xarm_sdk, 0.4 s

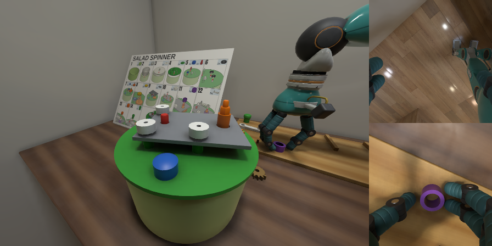R 382 -362 28, 0 1 -100, 42 91 1, 33, tips 0 -26 145, 12 24 146, -12 24 147. L 233 419 302, 1 0 -100, -1 -100 0, 112, tips 0 65 146, 12 -64 147, -12 -64 147. Base. Head -18 24. Camera 196 -29 216, 87 -28 -41, -31 -95 0
right.set_servo_cartesian([381.7, -362.3, 28.1, 179.2, -0.3, 155.0])
right.set_gripper_position(226)
right.move_thumb(0.0, -26.3, 145.3)
right.move_index(11.5, 24.1, 146.1)
right.move_middle(-11.5, 24.5, 146.7)
left.set_servo_cartesian([233.1, 419.2, 302.0, -179.8, -0.8, -0.5])
left.set_gripper_position(758)
left.move_thumb(0.0, 65.5, 145.8)
left.move_index(11.5, -63.9, 146.9)
left.move_middle(-11.5, -64.1, 146.8)
base.move(0.0, 0.0, 0.0)
head.move(-18.1, 24.1)

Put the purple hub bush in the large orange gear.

right.set_servo_cartesian([381.6, -362.2, 28.3, 179.2, -0.3, 155.0])
right.set_gripper_position(133)
right.move_thumb(0.0, -17.4, 145.3)
right.move_index(11.5, 18.1, 146.1)
right.move_middle(-11.5, 17.9, 146.7)
left.set_servo_cartesian([233.2, 419.2, 301.9, -179.8, -0.8, -0.5])
left.move_thumb(0.0, 66.4, 146.0)
left.move_index(11.5, -64.3, 147.1)
left.move_middle(-11.5, -64.5, 146.9)
base.move(-0.1, 0.0, 0.0)
